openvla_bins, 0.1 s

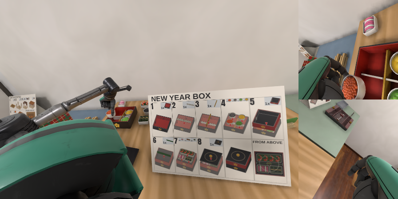R 369 41 58, 17 87 47, 97 -6 -24, 41, tips 15 8 124, 15 85 126, 6 44 74, -10 40 66, -21 39 60. L -247 77 641, -7 93 36, 58 33 -75, 34, tips 15 -14 125, 15 -81 126, 6 -45 63, -10 -43 56, -22 -42 51. Base. Head 56 23. Camera 439, -16 -86 -48

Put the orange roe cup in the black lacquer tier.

128 128 128 128 128 128 107 128 128 128 128 128 128 128 128 128 128 128 128 128 128 128 129 130 129 128 128 128 49 128 128 128 128 128 128 128 128 128 128 128 128 128 128 128 128 128 128 128 128
